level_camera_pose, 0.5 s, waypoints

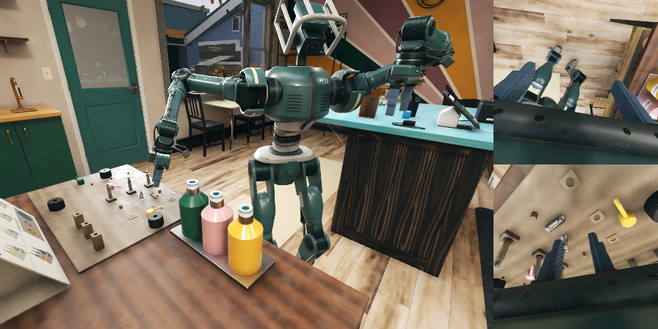R -339 412 817, -29 95 -13, 41 0 -91, 36. L 452 113 725, 0 100 0, -73 0 -68, 110. Base. Camera 1307, 1 38 92, 100 -2 0
R415603454471595487541500409036 L613528431500600500427500432110 B500500500

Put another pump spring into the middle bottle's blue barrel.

R414608457462592511472500404036
